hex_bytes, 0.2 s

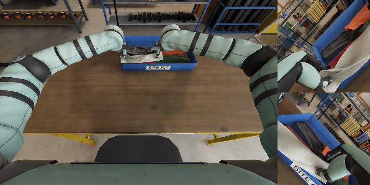R 103 417 495, -3 100 3, -3 -3 100, 4, tips 13 33 104, 18 47 105, 3 51 105. L -80 419 495, 4 100 2, -1 2 -100, 9, tips 12 -31 103, 17 -45 105, 4 -61 104. Base. Head 0 55. Camera 558, 0 86 52, 100 0 0

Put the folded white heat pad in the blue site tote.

7C48D781E7DA8017E5FFF800800800800800800800800800831730810828816801FFF800800800800800800800800800800800800800800
